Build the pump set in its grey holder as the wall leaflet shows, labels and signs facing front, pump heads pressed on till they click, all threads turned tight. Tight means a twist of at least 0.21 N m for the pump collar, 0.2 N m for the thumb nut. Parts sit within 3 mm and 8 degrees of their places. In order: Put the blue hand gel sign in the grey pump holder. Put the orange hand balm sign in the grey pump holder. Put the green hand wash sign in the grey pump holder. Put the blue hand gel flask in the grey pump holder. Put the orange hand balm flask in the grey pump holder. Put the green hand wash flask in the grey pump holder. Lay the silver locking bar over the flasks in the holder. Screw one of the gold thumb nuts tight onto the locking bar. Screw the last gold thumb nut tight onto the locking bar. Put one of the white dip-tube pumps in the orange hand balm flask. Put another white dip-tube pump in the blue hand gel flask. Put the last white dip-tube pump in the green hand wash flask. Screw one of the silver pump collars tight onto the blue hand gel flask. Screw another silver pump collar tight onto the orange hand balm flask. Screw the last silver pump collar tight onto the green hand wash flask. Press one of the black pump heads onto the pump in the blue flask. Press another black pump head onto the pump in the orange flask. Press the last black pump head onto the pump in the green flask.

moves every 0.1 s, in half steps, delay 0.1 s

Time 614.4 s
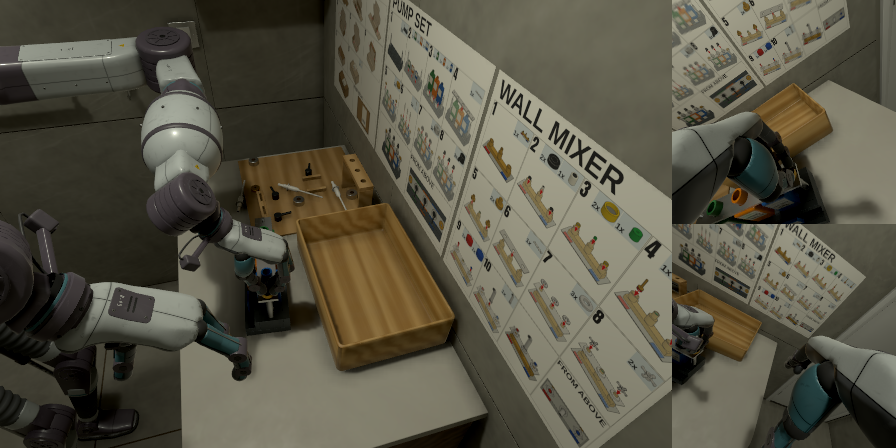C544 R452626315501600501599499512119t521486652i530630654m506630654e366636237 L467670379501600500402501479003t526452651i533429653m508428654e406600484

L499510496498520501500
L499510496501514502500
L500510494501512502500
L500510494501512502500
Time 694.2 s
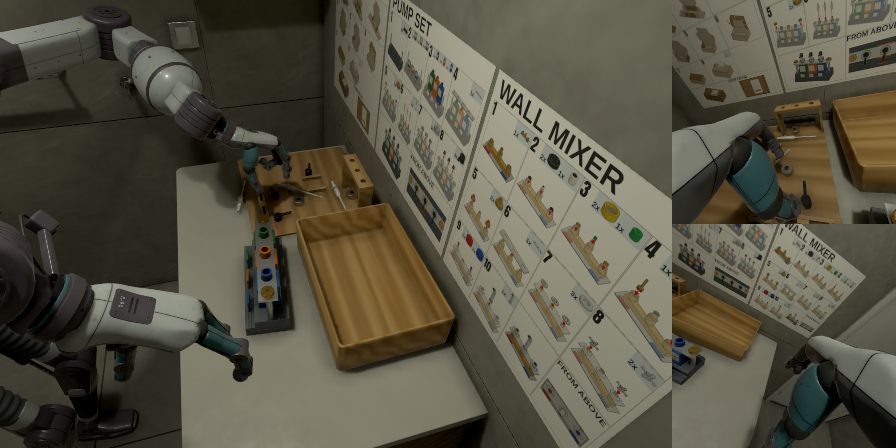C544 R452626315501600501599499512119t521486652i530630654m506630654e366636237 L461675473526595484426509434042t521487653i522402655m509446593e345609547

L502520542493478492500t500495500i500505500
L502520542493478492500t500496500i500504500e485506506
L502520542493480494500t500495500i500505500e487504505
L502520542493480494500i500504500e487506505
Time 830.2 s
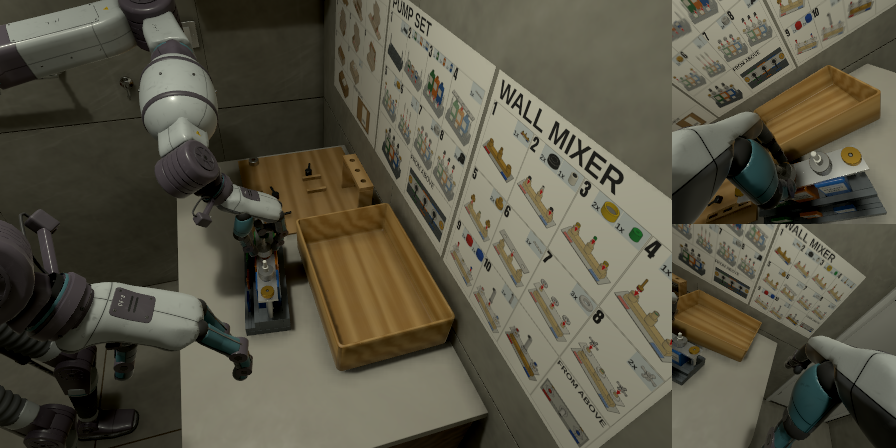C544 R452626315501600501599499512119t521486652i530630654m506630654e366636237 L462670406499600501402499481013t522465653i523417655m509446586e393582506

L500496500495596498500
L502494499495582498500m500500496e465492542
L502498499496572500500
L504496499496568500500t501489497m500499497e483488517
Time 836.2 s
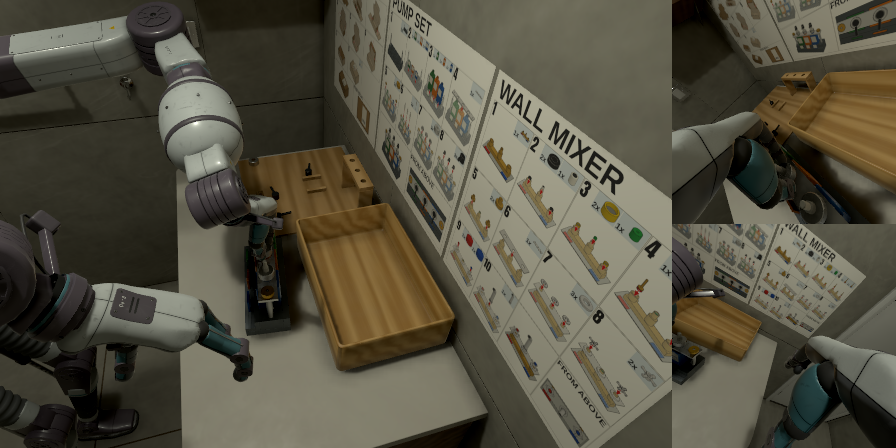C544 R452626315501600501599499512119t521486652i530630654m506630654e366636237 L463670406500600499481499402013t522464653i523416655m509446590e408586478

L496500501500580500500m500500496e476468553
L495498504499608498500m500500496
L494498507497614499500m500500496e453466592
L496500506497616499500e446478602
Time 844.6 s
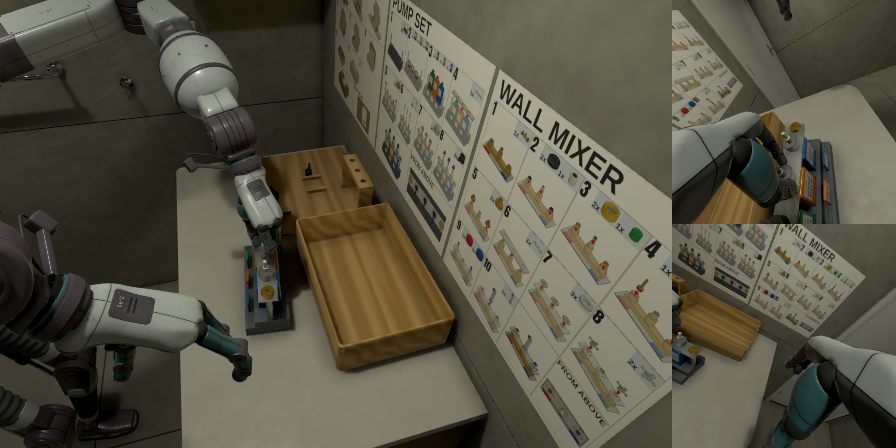C544 R452626315501600501599499512119t521486652i530630654m506630654e366637237 L462670406500600500439500579013t524465654i523419654m509444578e384579516

L503500503501518502500e500536506
L505500502501516502500t496491497i501507498
L500502500500498500500t498497500i500503500e501492497
Lt500500501i500499500
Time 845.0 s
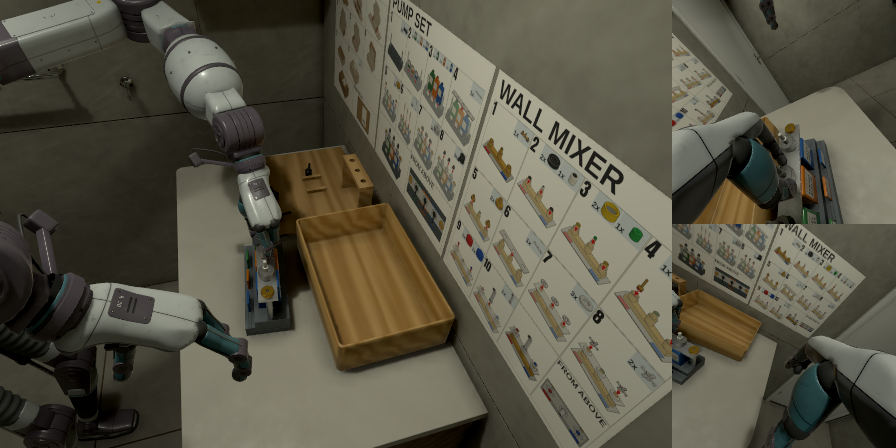C544 R452626315501600501599499512119t521486652i530630654m506630654e366636237 L462670406500600501450500586013t524465653i523419654m509444578e384584517

L500500500500494500500t500500501
Lt500501500i500499500
Li500499500
Lt500503499i500497500
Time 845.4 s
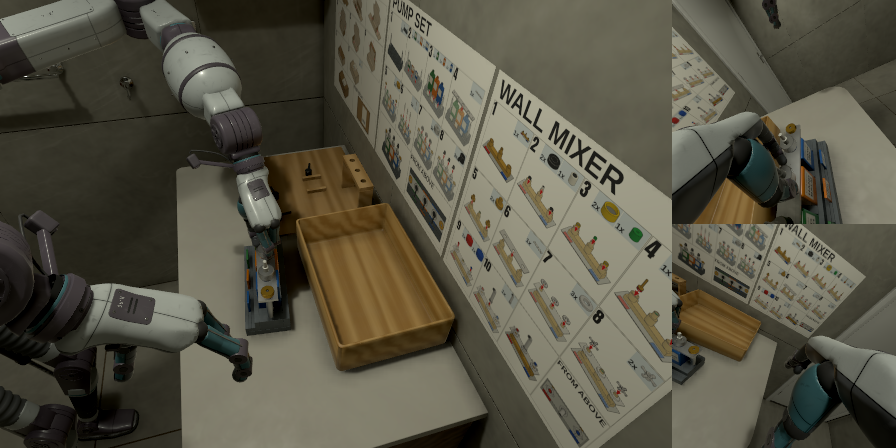C544 R452626315501600501599499512119t521486652i530630654m506630654e366637237 L462670406500600500446500584016t525467654i523417654m509444578e385581517

Lt500503500
Lt499500500i500500499
L500500500500484500500t499503500i500498500m500501504
L500502500501464502500t498502500i499498501m500502508e497496503
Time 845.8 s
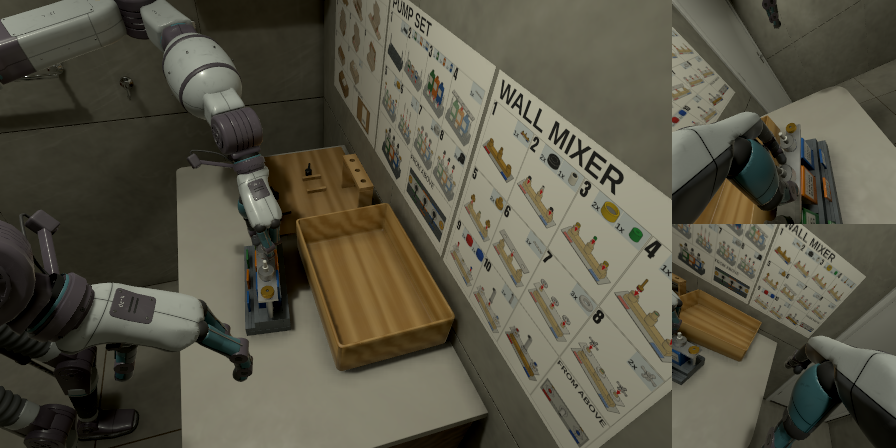C544 R452626315501600501599499512119t521486652i530630654m506630654e366637237 L462671406500600500445500584018t524469654i523416654m509444578e384580517

L498502501501450502500t498503500m500501511e497522508
L496506501501446502500m500501509e495550515
L499502503502438499500m500499506e498570512
L501504504502426499500t499500500m500500503e508568499
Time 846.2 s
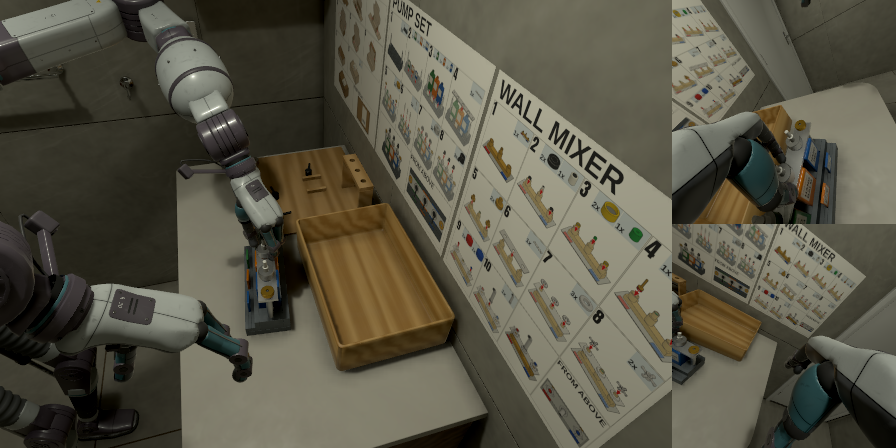C544 R452626315501600501599499512119t521486652i530630654m506630654e366636237 L462671406499600500420499560021t522471654i522413655m509446590e384588519

L501504502502414499500m500499502
L502502499502404499500
L499502498504398500500e551510434
L499504498504392500500m500500501
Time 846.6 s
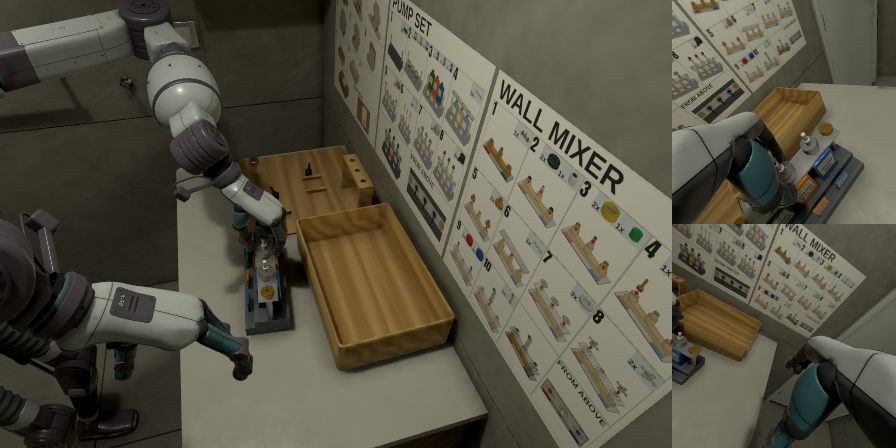C544 R452626315501600501599499512119t521486652i530630654m506630654e366637237 L462671407499600499401499511022t522472654i522413655m509446592e387595515

L502502499506394500500e562508408
L500506500504426500500
L501502502504468500500
hold
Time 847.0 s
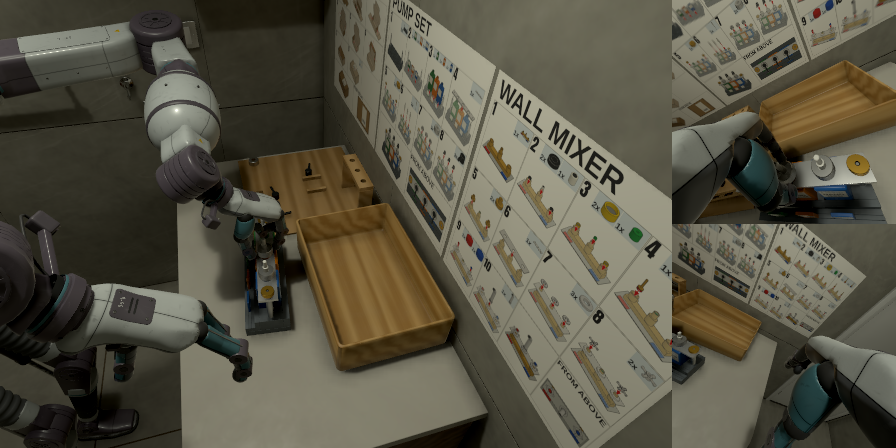C544 R452626314501600501599499512119t521486652i530630654m506630654e366637237 L462671406500600498416499446022t522472654i522413655m509446593e398597501

hold
hold
hold
Lt500495500i501504500
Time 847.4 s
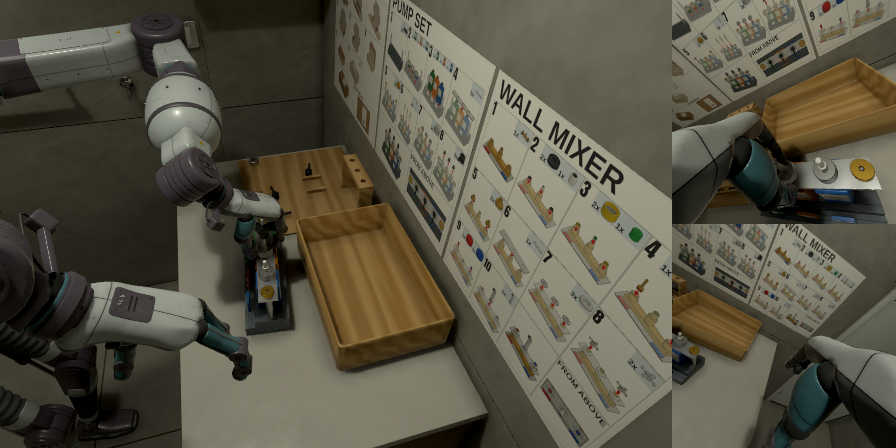C544 R452626315501600501599499512119t521486652i530630654m506630654e366636237 L462671407500600499417500444022t522472654i522413655m509446593e398597500

L502500499t500493500i501506500
Li501506500
Lt500494500i500503500
Lt500492498i501509498m500500499
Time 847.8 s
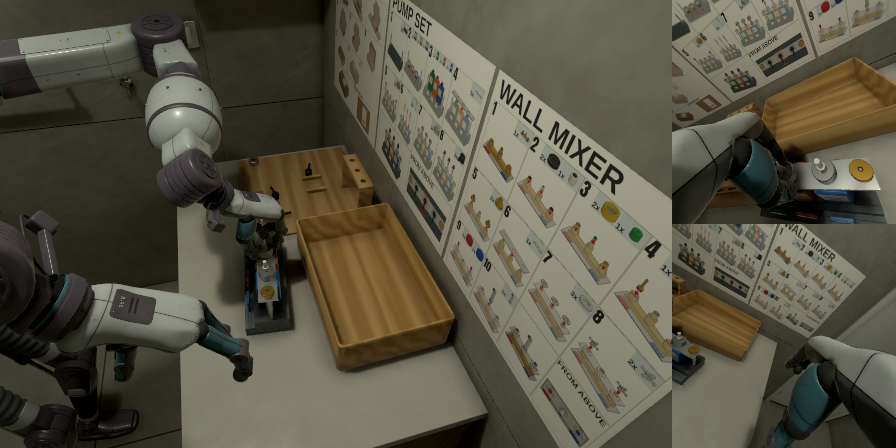C544 R452626315501600501599499512119t521486652i530630654m506630654e366636237 L462672407500600500417500444015t522467654i523417655m509446593e399597499

Lt501482495i502518495m500500496
Lt502474491i504527491
Lm500500496
Lt503474492i505528491m500500496
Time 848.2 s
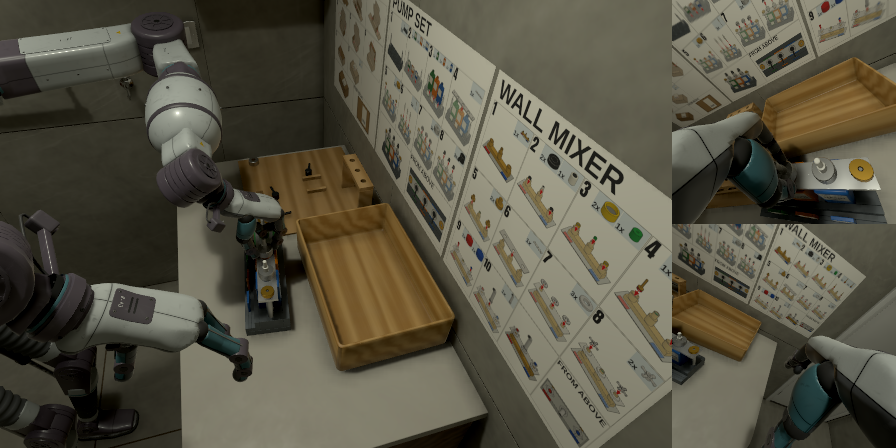C544 R452626315501600501599499512119t521486652i530630654m506630654e366636237 L462672407500600500417500444012t521464653i523418655m509446589e399597499

Lm500500496
Lm500500496
hold
Li503527491m500500496
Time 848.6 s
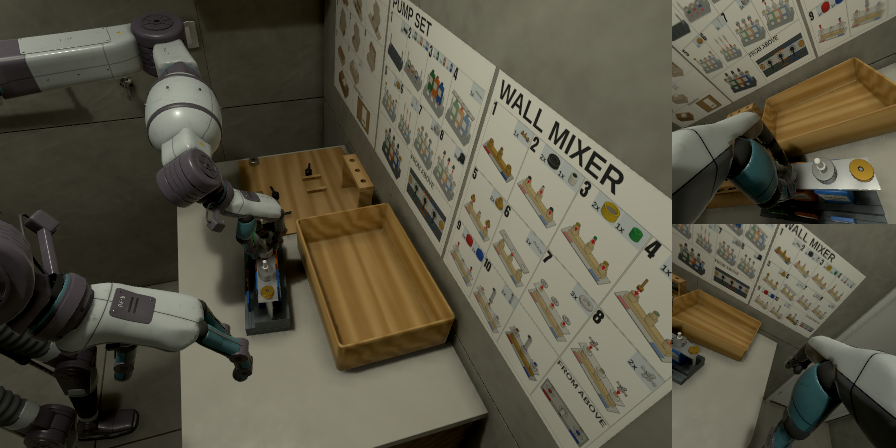C544 R452626315501600501599499512119t521486652i530630654m506630654e366636237 L462672407500600500417500444012t522465653i524419655m509446584e399597499

hold
Lm500500496
hold
Lm500499498
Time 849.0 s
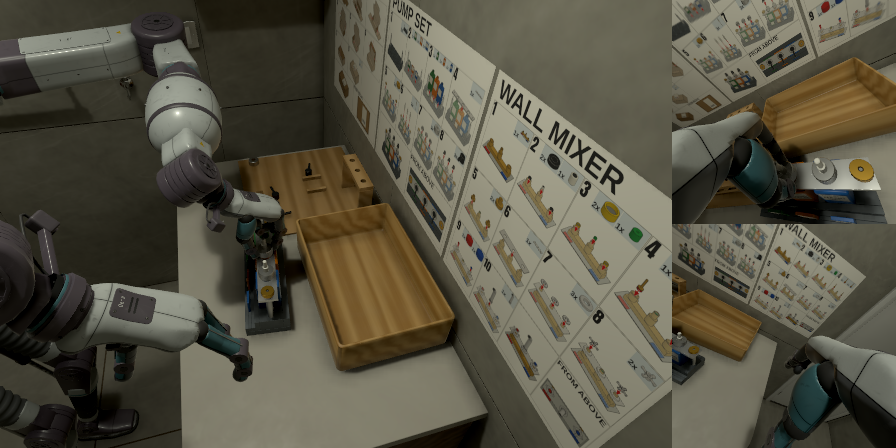C544 R452626315501600501599499512119t521486652i530630654m506630654e366636237 L462672407500600500417500444012t522465653i523419655m509445580e399597499

hold
hold
L501500502500512500500
L501500502500524500500
L499500503500528500500
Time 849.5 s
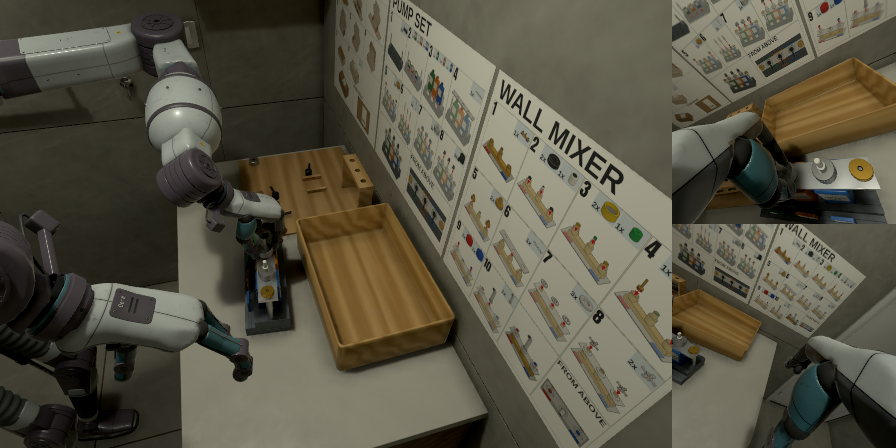C544 R452626315501600501599499512119t521486652i530630654m506630654e366636237 L462672407500600500416500446013t522465653i523419655m509445579e398597500

L498500501500528500500e486490523
L500500500500530500500
L502500499498530501500
L500500500498530501500t497474491
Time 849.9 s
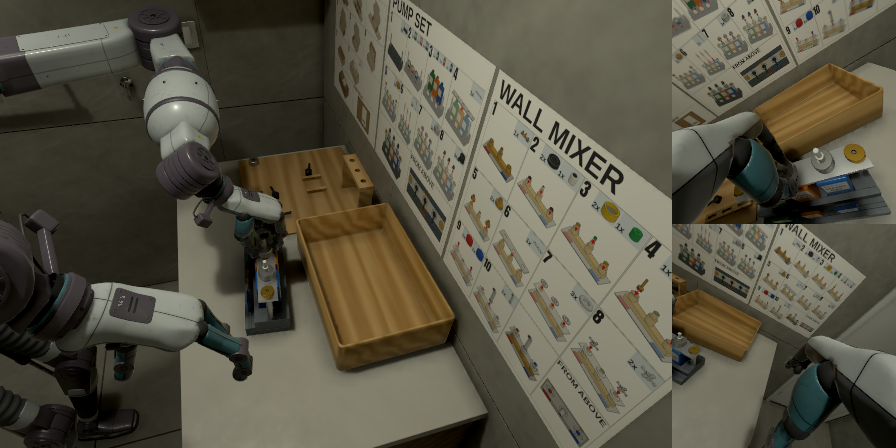C544 R452626315501600501599499512119t521486652i530630654m506630654e366636237 L462672407500600501406500467013t526465654i523419655m509445579e394596506

L500500500497528499500
L500500500497522499500
L500498500498516501500e489494515
L502498499500512500500t494475492
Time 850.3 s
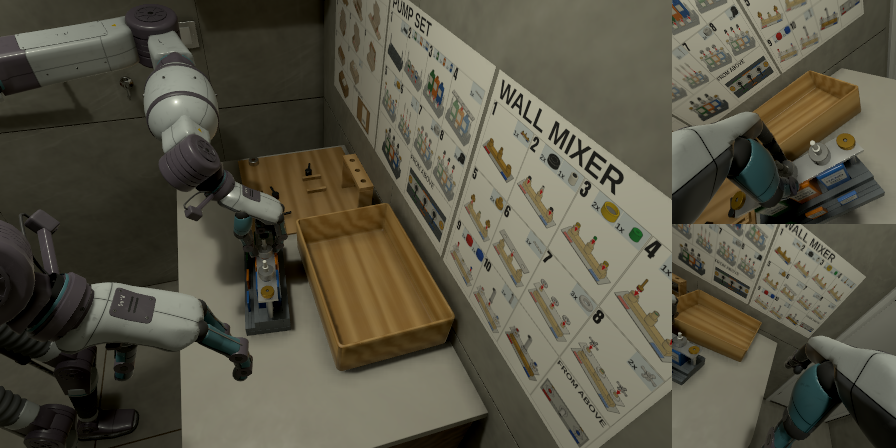C544 R452626315501600501599499512119t521486652i530630654m506630654e366636237 L462672407500600500401500483012t528464653i523419655m509445579e392596510

L501500497500496500500
Lt492475491
hold
L500500500
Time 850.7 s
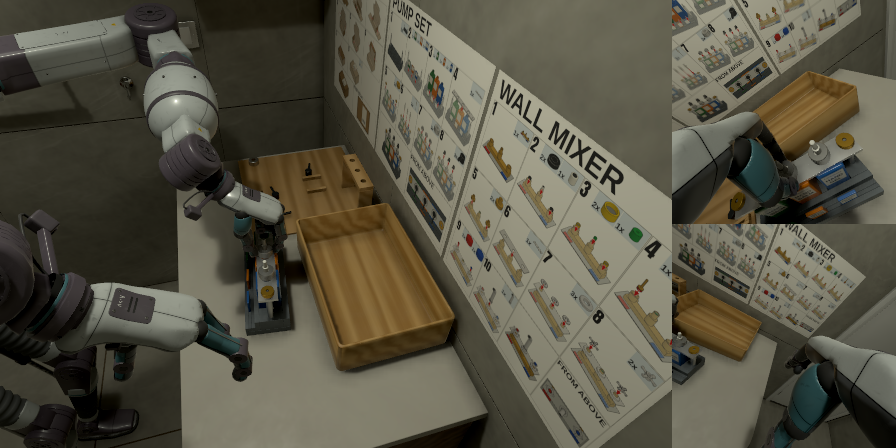C544 R452626315501600501599499512119t521486652i530630654m506630654e366636237 L462672407500600500402500481012t527464653i523419655m509445579e392596509

hold
Lt495485496i503517495
Lt499497499i500503499
Lt500501500i500499500
hold
Lt499501500
Lt499501500i500499500
Lt499504500i499496500
Lt496507499i499493499m500501506
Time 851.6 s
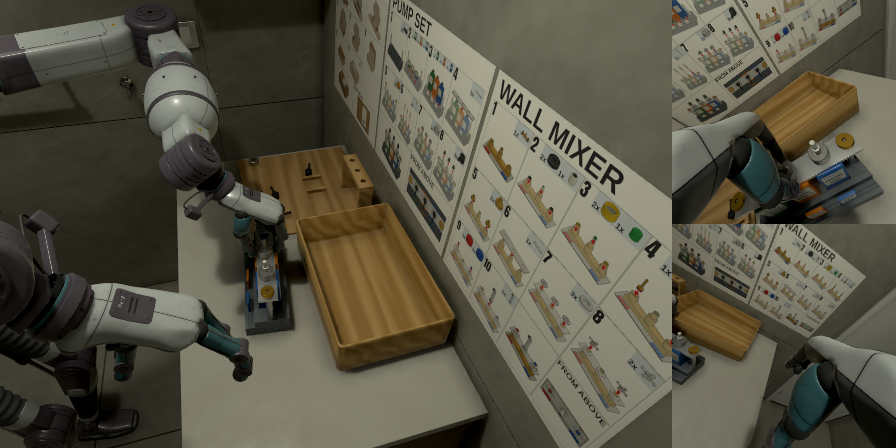C544 R452626315501600501599499512119t521486652i530630654m506630654e366636237 L462672407500600500402500482016t527467654i523416655m509445579e392596509

Lt495506500i499496500m500500507
Lt496503500m500500507
Li500501500m500500507
Lt499499500m500500503
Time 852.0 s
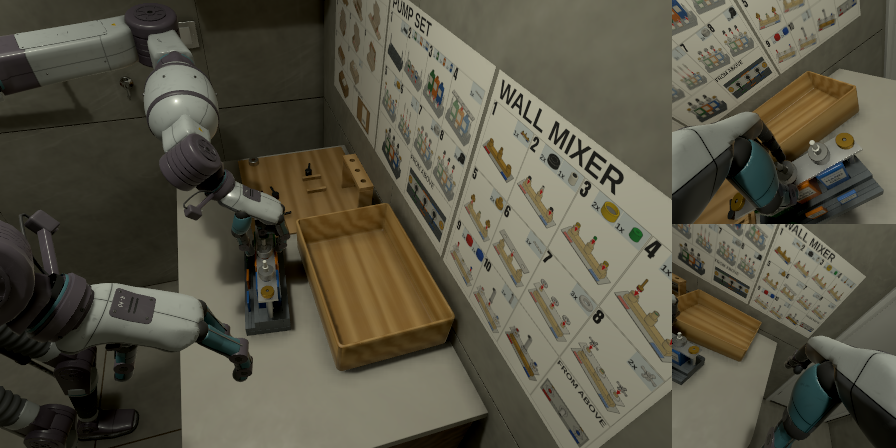C544 R452626315501600501599499512119t521486652i530630654m506630654e366636237 L462672407500600500402500482025t523473653i522411655m509445586e392596509

Lm500500503
Lm500500503
Lt499500500
L500494500
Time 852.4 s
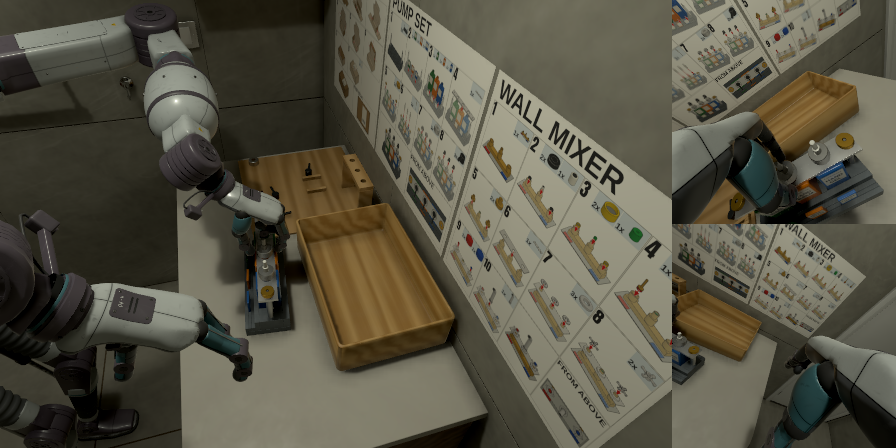C544 R452626315501600501599499512119t521486652i530630654m506630654e366636237 L462672407500600500402500482023t522472653i522412655m509446591e392596509

L500480500m499500502
L499460503
L499438507
L494434524500498500500t500502500i500498500
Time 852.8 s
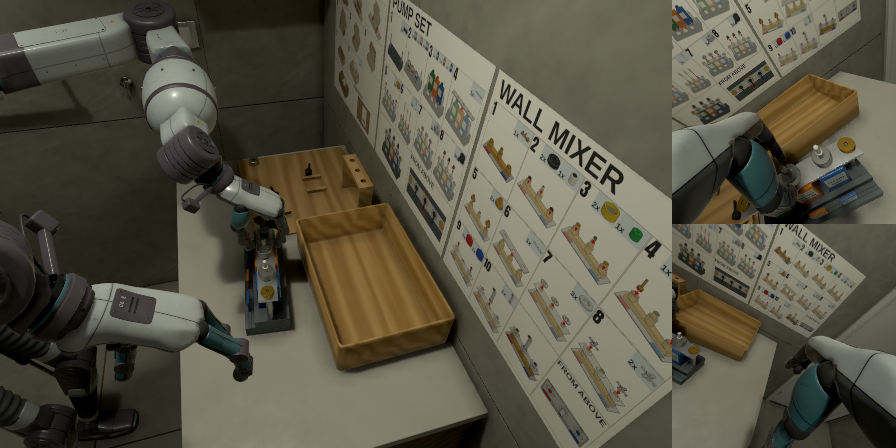C544 R452626315501600501599499512119t521486652i530630654m506630654e366636237 L462666407500600500402500482023t521472653i522412655m508446593e392594510

L488452556500492500500e465472542
L479484588500486500500e450486559
L477506604500484500500e441502567
L477524608500484500500e438514566
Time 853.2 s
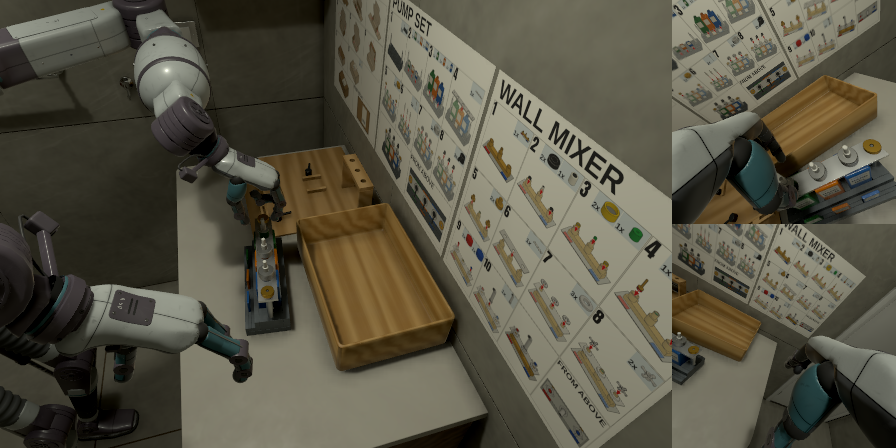C544 R452626315501600501599499512119t521486652i530630654m506630654e366636237 L459659423501600500403501474026t521474653i522410655m508446593e382590521

L479528608500484500500e437514562
L477528604503484501500e437514558
L479526603503484501500e436514554
L477528604500484500500e429514554
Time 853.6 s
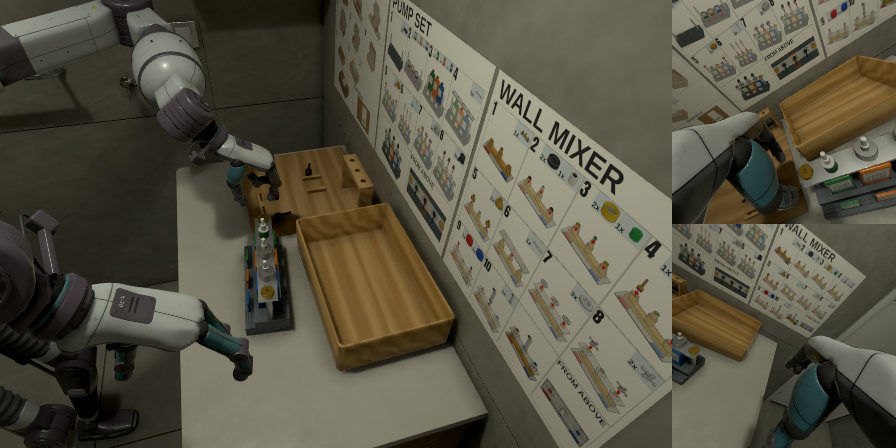C544 R452626315501600501599499512119t521486652i530630654m506630654e366636237 L454664445500600501407501464026t521474653i522410655m508446593e368593534

L478530606500484500500e430514550
L476528607502484499500e428512546
L478528606502484499500e430512541
L477528604500484500500e428512540
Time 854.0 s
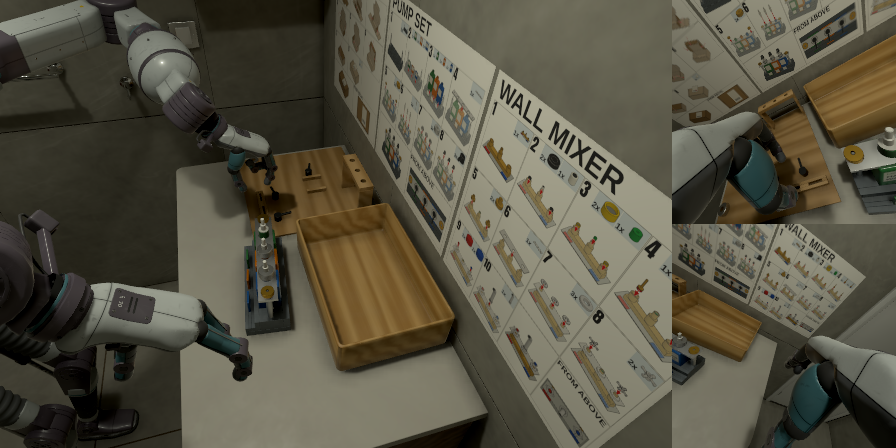C544 R452626315501600501599499512119t521486652i530630654m506630654e366636237 L450670467501600501412501453026t521474653i522410655m508446593e353595544

L477528604500484500500e430514535
L478526606502484499500e429510533
L478528606502484499500e433510527
L476530607500484500500e432510525
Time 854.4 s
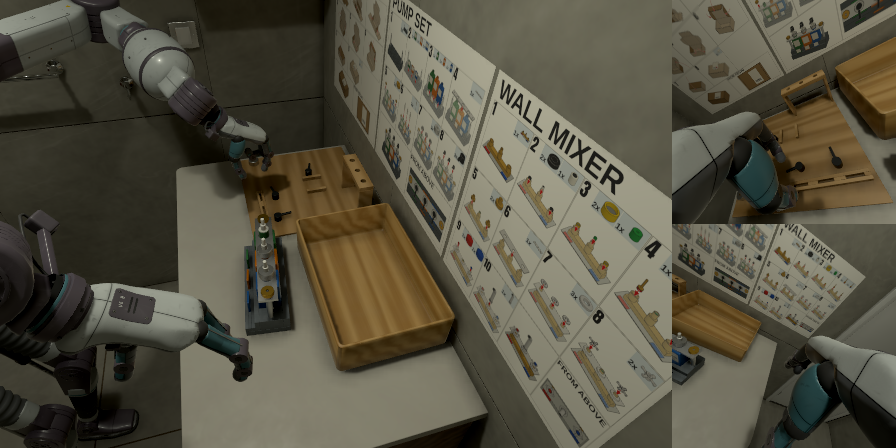C544 R452626315501600501599499512119t521486652i530630654m506630654e366637237 L445676489501600501418501443026t521474653i522410655m508446593e338598551

L478526606500484500500
L478528606500484500500
L478526606502484499500
L478526606502482499500
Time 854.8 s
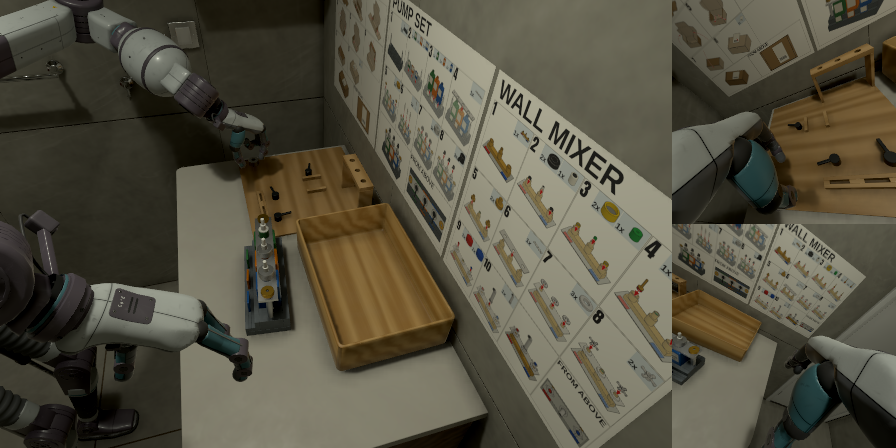C544 R452626315501600501599499512119t521486652i530630654m506630654e366637237 L441681508501600501424501435026t521474653i522410655m508446593e327599554

L477528604502482499500e449502512
L479530597502484499500e456500509
L483536580502488499500e468502506
L486540557500492500500
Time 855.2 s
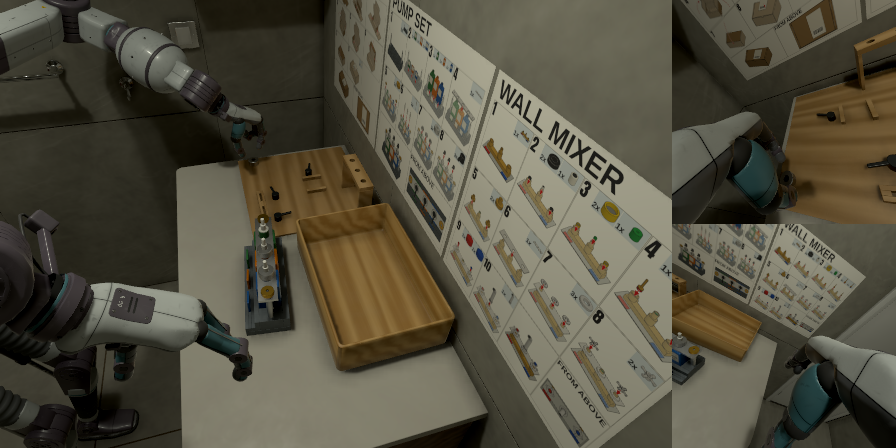C544 R452626315501600501599499512119t521486652i530630654m506630654e366636237 L436688530501600502432502427026t521474653i522410655m508446593e315601557

L494538528
L499526509
L500516500
hold
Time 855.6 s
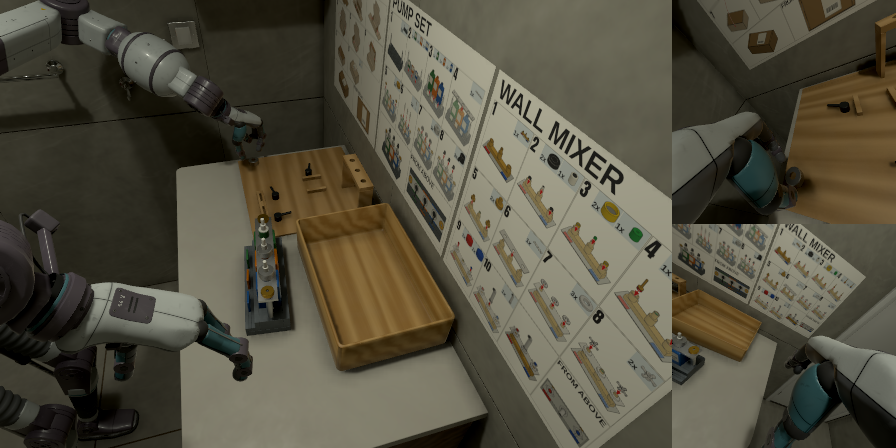C544 R452626315501600501599499512119t521486652i530630654m506630654e366637237 L435694534500600501433501426026t521474653i522410655m508446593e315602557

hold
hold
hold
L503510501
L504520500502498499500
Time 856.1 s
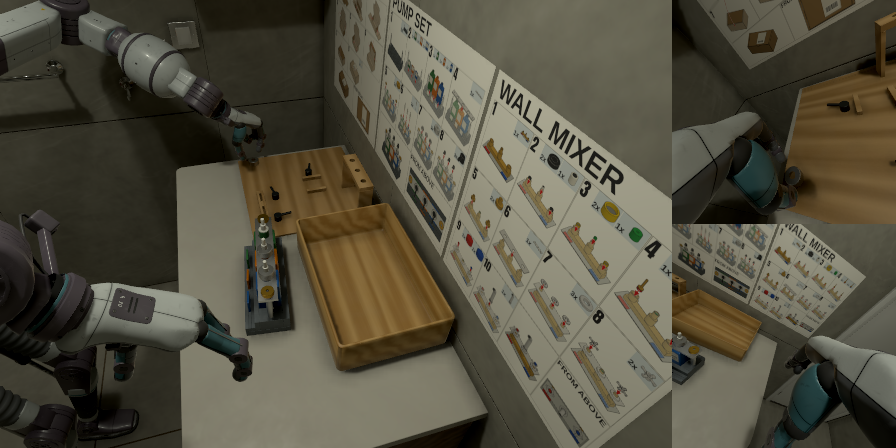C544 R452626315501600501599499512119t521486652i530630654m506630654e366636237 L435695534501600502433502426026t521474653i522410655m508446593e315602557

L504524500
L504524500
L503522501
L500518500
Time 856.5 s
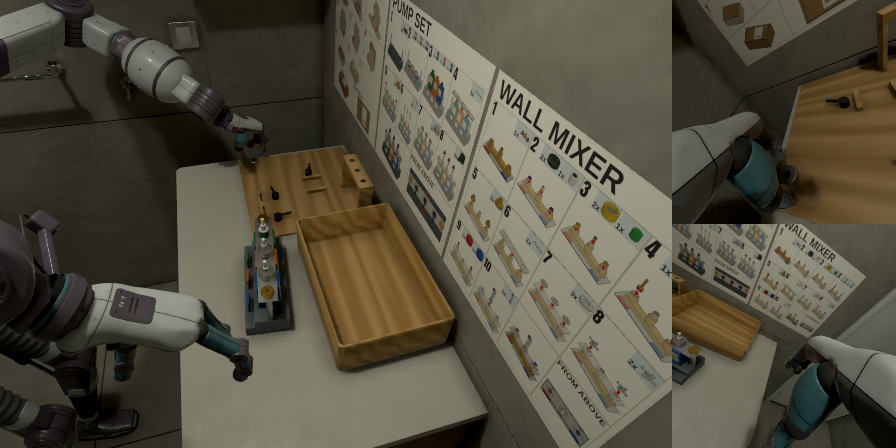C544 R452626315501600501599499512119t521486652i530630654m506630654e366637237 L436700534501600502434502425026t521474653i522410655m508446593e318603556

L498510501
hold
hold
L500500500
Lt500497500i500502500
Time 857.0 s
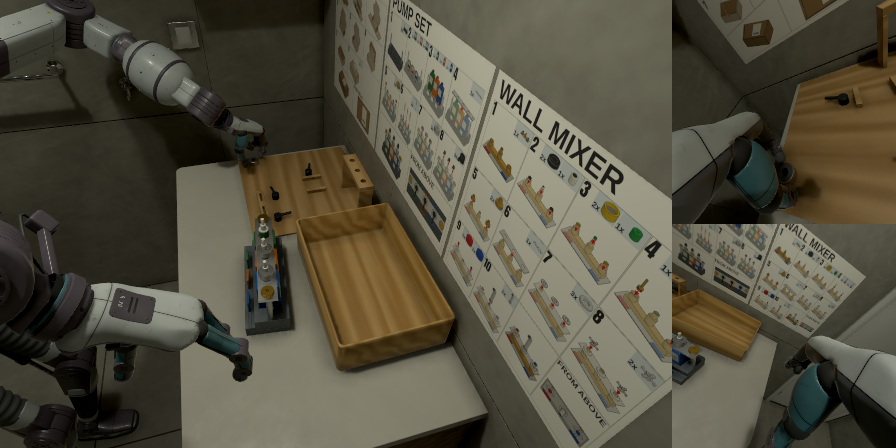C544 R452626315501600501599499512119t521486652i530630654m506630654e366636237 L436701534501600502434502425026t521474653i522410655m508446593e318604556

Lt500494500i500505500
Li500505500
Lt500495500i500506500
Lt500496500i501506500
Lt500496500i501506500
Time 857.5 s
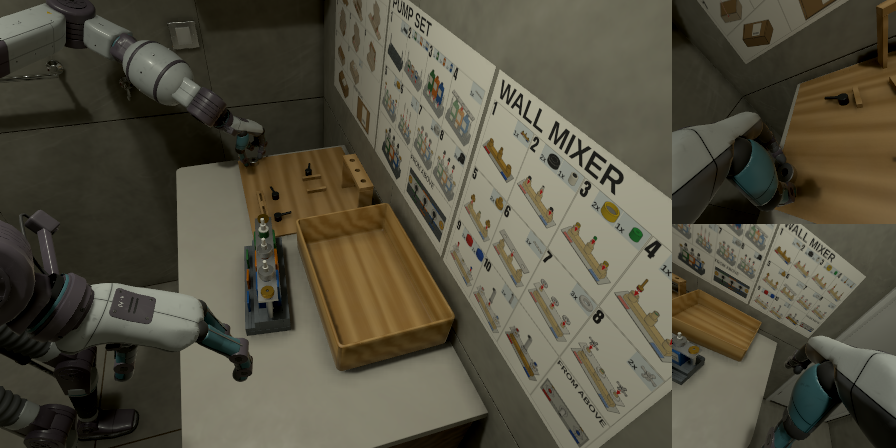C544 R452626315501600501599499512119t521486652i530630654m506630654e366636237 L436701534501600502434502425017t521468653i523416655m508446593e318604556

Lt500500499i500502500
Lt500496499i500505499m500500498
Lt501491498i501509498m501501496
Lt501488498i502511497
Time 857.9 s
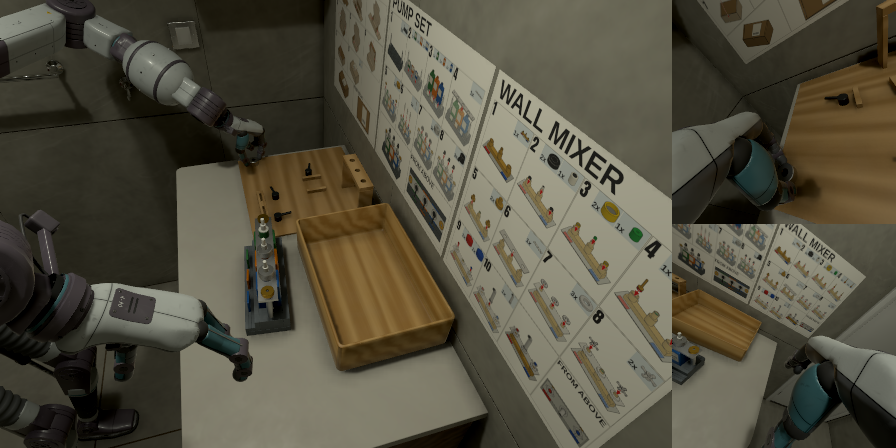C544 R452626315501600501599499512119t521486652i530630654m506630654e366636237 L436701534501600502434502425016t521468653i523418655m508446593e318604556

Lm500500496
Lt501487497i501512497m500500496
Lm500500496
Lm500500496
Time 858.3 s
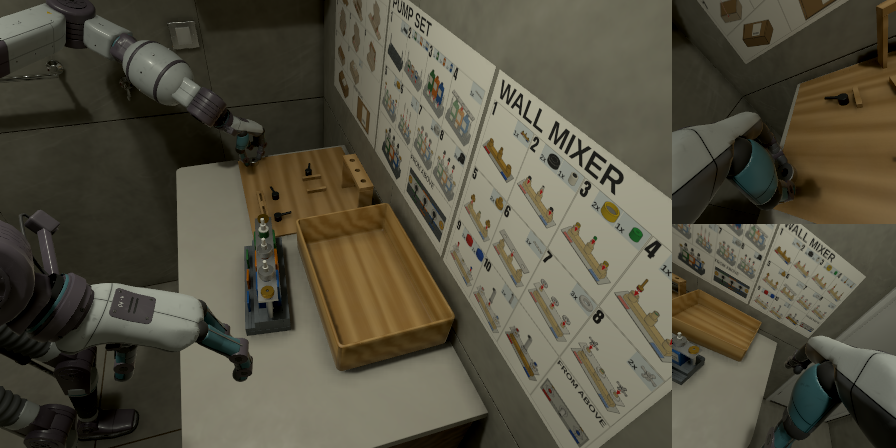C544 R452626315501600501599499512119t521486652i530630654m506630654e366636237 L436701534501600502434502425013t521466653i523419655m509446587e318604556

Lt502488497i502512497m500500496
L500498500
L501486497m500500496
L503472490500502500500
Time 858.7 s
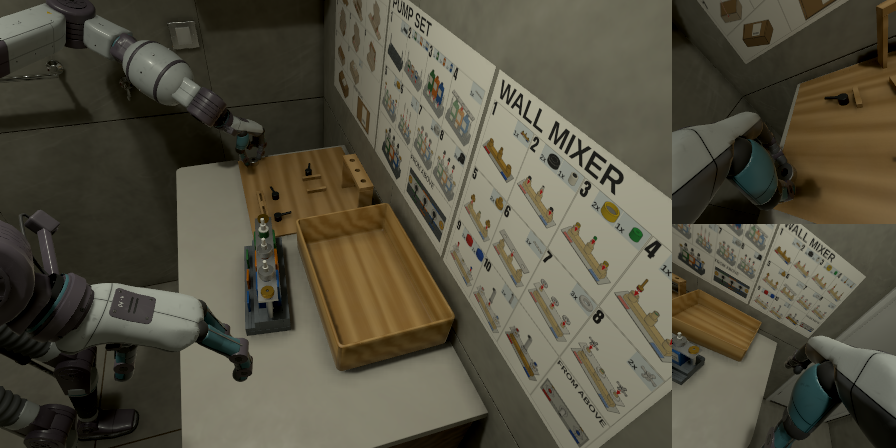C544 R452626315501600501599499512119t521486652i530630654m506630654e366637237 L436701534501600502434502425013t521466653i523419655m509446583e318604556

L507464465500506500500
L514462438500512500500m500499498
L519458415500516500500e532488494
L522456405501518502500e540484492
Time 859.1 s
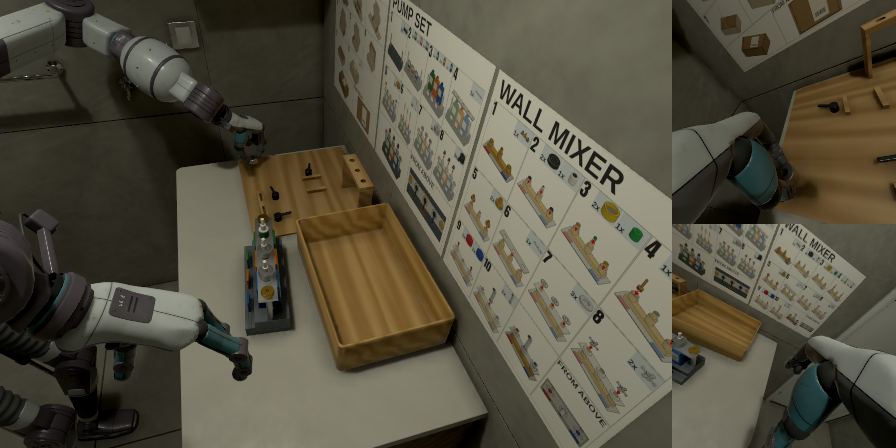C544 R452626315501600501599499512119t521486652i530630654m506630654e366637237 L438693526501600502430503429013t521466653i523419655m509445579e320602556

L524454398499518503500e544488491
L522456399498518501500e545488488
L522456400500518500500
L522456400500518500500
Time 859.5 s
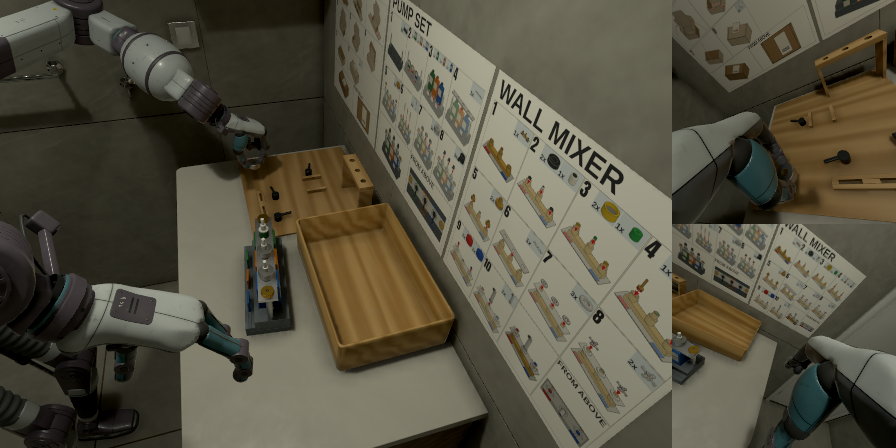C544 R452626315501600501599499512119t521486652i530630654m506630654e366636237 L443684505501600502421502438014t521466653i523419655m509445579e330600554

L522456399498518501500
L522454400498518501500e556482479
L522454400500518500500
L522456400500518500500
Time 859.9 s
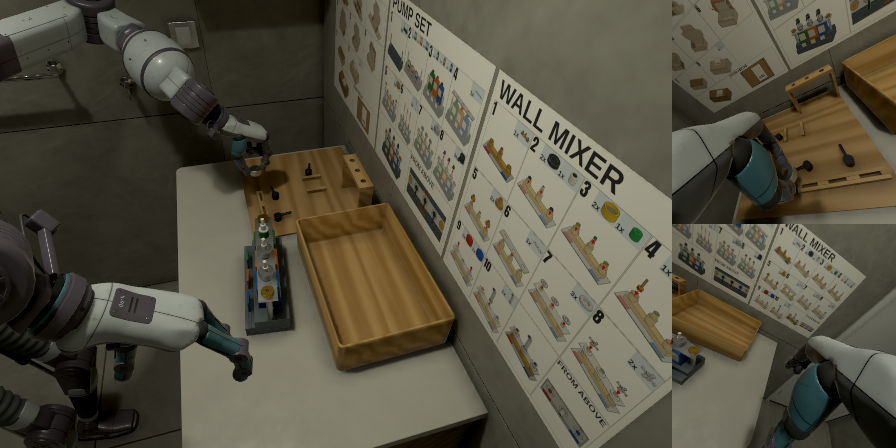C544 R452626315501600501599499512119t521486652i530630654m506630654e366637237 L447675484502600502414502449014t521466653i523419655m509445579e342597549

L522456399498518501500e565482468
L522456400499518503500e566478465
L522454400500518500500e565476463
L522456400500518500500e566478460
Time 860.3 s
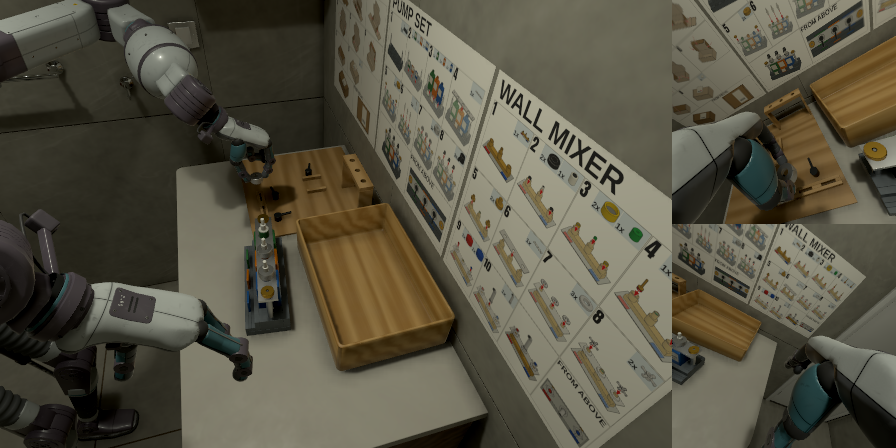C544 R452626315501600501599499512119t521486652i530630654m506630654e366636237 L451666466501600502409502459014t521466653i523419655m509445579e352594544

L522454399500518500500e566478456
L522454400498518501500e563476453
L522452400498518501500e560474452
L521458403500518500500t503488498m500499500e561478447
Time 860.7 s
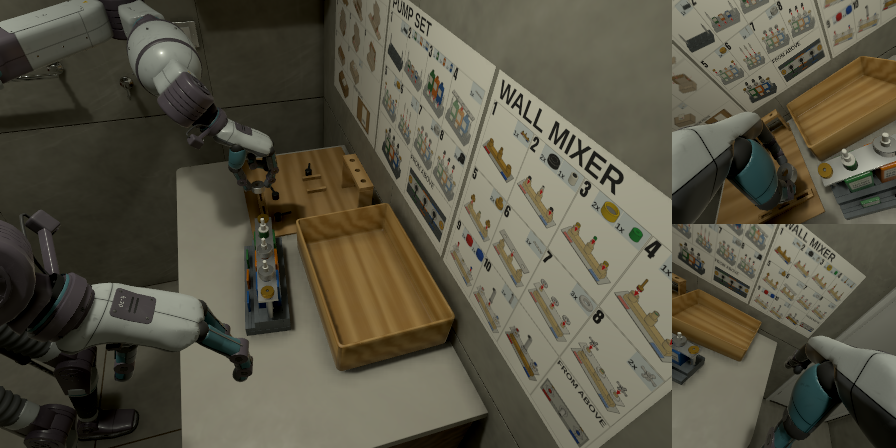C544 R452626315501600501599499512119t521486652i530630654m506630654e366636237 L456656443501600502404502472014t521466653i523419655m509445579e369588532

L520472406500518500500e557484449
L518486417497516499500e547490455
L513520445498510501500
L506544472499506498500
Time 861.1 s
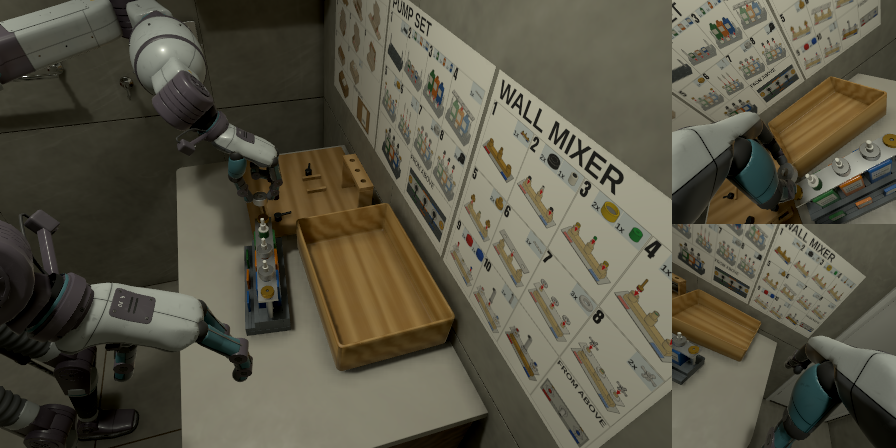C544 R452626314501600501599499512119t521486652i530630654m506630654e366636237 L460651425501600501401501484014t523466653i523419655m509444579e380586523

L503550490
L499540498
L500520500
L500508500
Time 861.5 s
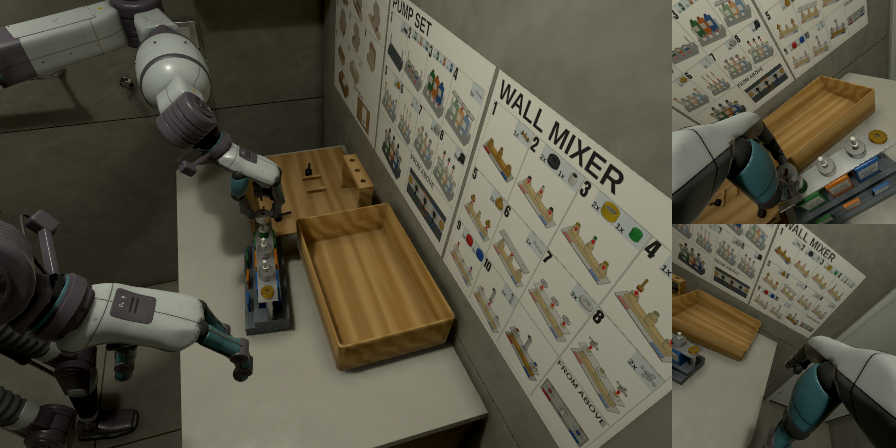C544 R452626315501600501599499512119t521486652i530630654m506630654e366636237 L461660422502600501401502485014t523466653i523419655m509444579e381590522

hold
hold
hold
hold
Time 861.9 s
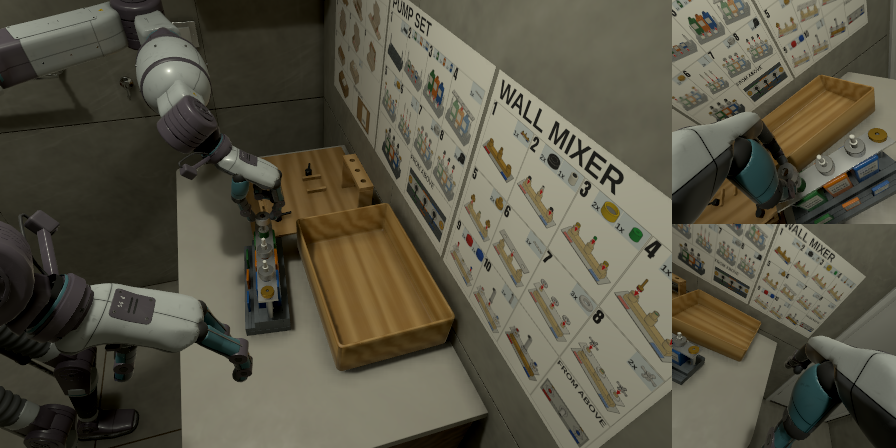C544 R452626315501600501599499512119t521486652i530630654m506630654e366636237 L461661422502600501401502485014t523466653i523419655m509444579e381591522

hold
L498502501501500502500
L496504501502498506500
L498508501502498506500
L500510500
L498512501503500501500
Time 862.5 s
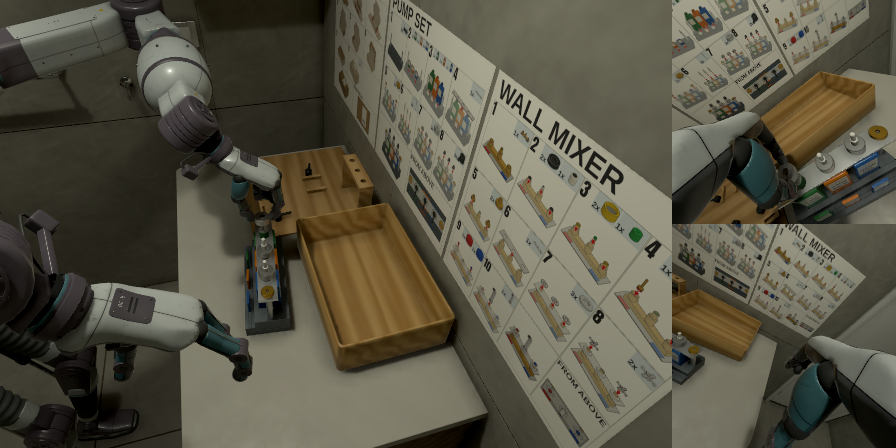C544 R452626315501600501599499512119t521486652i530630654m506630654e366636237 L460661423500600502401500485014t523466653i523419655m509444579e382591522

L498510501
L500510500
L500510500e500498500
L500510500
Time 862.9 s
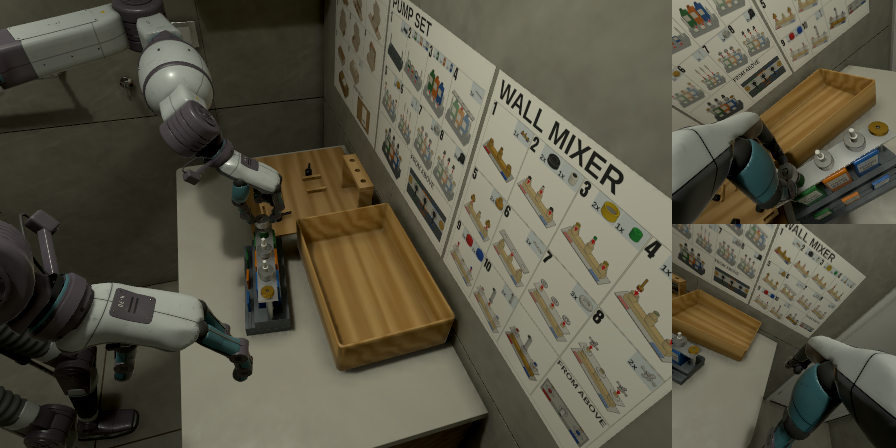C544 R452626315501600501599499512119t521486652i530630654m506630654e366636237 L460664423499600503401499485014t523466653i523419655m509444579e382592521

L500510500
L500512500
L501510502
L500510500
